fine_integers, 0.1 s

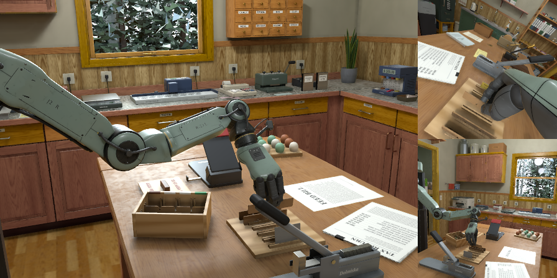R 548 495 94, 11 13 -99, 72 -70 -1, 0, tips 19 47 148, 30 65 149, 8 64 150, -13 49 72. Base. Camera 865 -515 574, -43 86 -27, 90 44 -2
54765,49519,9446,-28140,-11895,-2267,0,1906,4749,14840,2990,6550,14928,773,6433,14976,-1334,4928,7185,0,0,0

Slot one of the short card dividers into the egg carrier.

52798,48942,11470,-27540,-13253,-2134,0,2013,5790,14514,2954,6098,14807,736,5913,14748,-1332,4982,7026,15,0,-1
